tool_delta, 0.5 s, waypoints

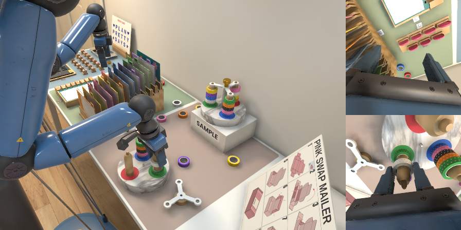R -44 618 615, 16 98 13, -64 0 77, 43. L -318 524 1183, 4 100 8, -4 -8 100, 94. Base. Camera 1573, 1 58 81, 100 -1 0

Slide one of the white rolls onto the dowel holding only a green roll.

R505500525500499500511 L500501501501500500500 B500500500
